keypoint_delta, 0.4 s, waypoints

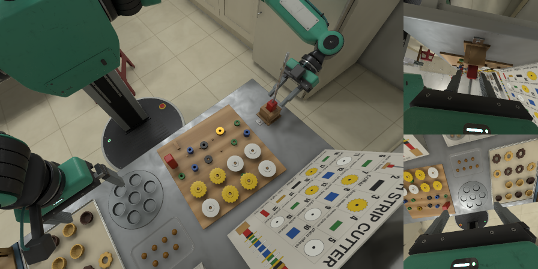R -275 410 66, 0 100 0, -82 0 -58, 110. L 178 614 415, -70 51 -50, 58 -1 -82, 44. Camera 1457, -11 90 43, 99 13 0

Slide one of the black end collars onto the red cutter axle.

R499500501501499499501499499 L466457551512526510531549518
